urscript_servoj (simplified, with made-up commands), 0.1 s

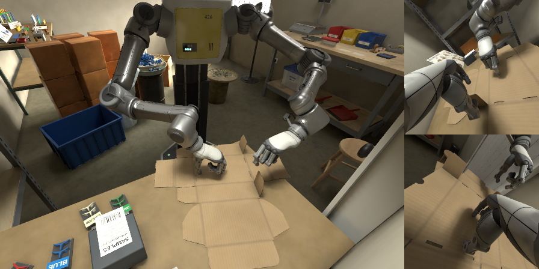R joints 41 30 -50 95 62 -61 -25, 628 -41 16, 7 -1 -100, 21 98 0, 43, tips 12 10 132, 16 92 133, 6 47 80, -11 44 71. L joints 53 50 -59 88 109 -39 -48, 694 128 96, 10 -31 -95, -28 91 -32, 27, tips 15 -21 122, 17 -81 123, 6 -47 80, -11 -43 72. Torso joints 784. Base. Camera 1121 -199 618, -76 18 -63, 20 98 3
right: servoj([0.7189, 0.5302, -0.8706, 1.6589, 1.0781, -1.0569, -0.4298])
right: rq_move(149)
right: set_thumb([0.012, 0.010, 0.132])
right: set_index([0.016, 0.092, 0.133])
right: set_middle([0.006, 0.047, 0.080])
right: set_ring([-0.011, 0.044, 0.071])
left: servoj([0.9337, 0.8657, -1.0242, 1.5333, 1.9044, -0.6759, -0.8365])
left: rq_move(189)
left: set_thumb([0.015, -0.021, 0.122])
left: set_index([0.017, -0.081, 0.123])
left: set_middle([0.006, -0.047, 0.080])
left: set_ring([-0.011, -0.043, 0.072])
set_torso([0.784])
set_base([0.000, 0.000, 0.0000])

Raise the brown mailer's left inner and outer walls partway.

right: servoj([0.7120, 0.5293, -0.8687, 1.6516, 1.0839, -1.0455, -0.4405])
right: rq_move(148)
right: set_thumb([0.012, 0.009, 0.132])
right: set_ring([-0.011, 0.044, 0.072])
left: servoj([0.8494, 0.9843, -0.9929, 1.6866, 1.9399, -0.6553, -0.8577])
left: rq_move(188)
set_base([0.000, 0.000, 0.0005])
